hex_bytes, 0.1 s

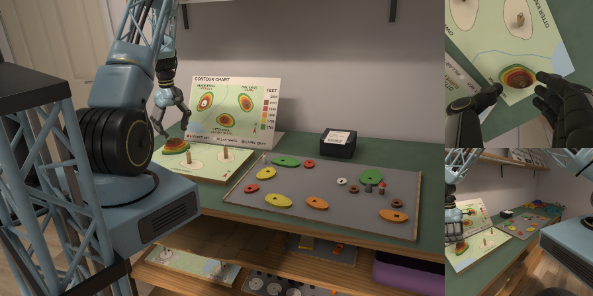R -248 533 1389, -1 100 0, -89 -1 -45, 64, tips 0 -45 176, 30 42 178, 0 42 178, -30 42 178. Base. Camera 661, -4 42 91, 100 9 0

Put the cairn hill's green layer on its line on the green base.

8D77437FC8067FE87F952800800800800800800800800800800800800800800800
